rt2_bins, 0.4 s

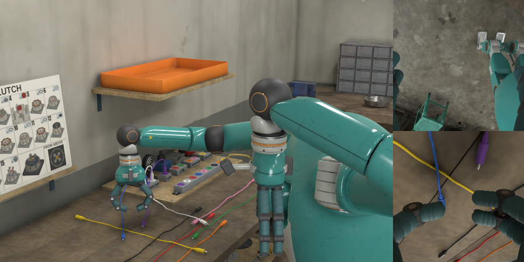R 549 -298 67, -4 16 -99, -99 -14 1, 27, tips 0 -23 129, 12 22 130, -12 21 130. L 232 370 325, 0 0 -100, 0 -100 0, 126, tips 0 75 145, 12 -74 147, -12 -74 147. Base. Camera 362 1279 752, -1 -96 -26, -100 1 0

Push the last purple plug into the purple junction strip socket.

0 109 97 121 127 129 111 200 128 128 128 128 128 128 128 128 128 128 128 128 128 128 128 0 128 128 128 128 128 128 128 128 128 128 128 128
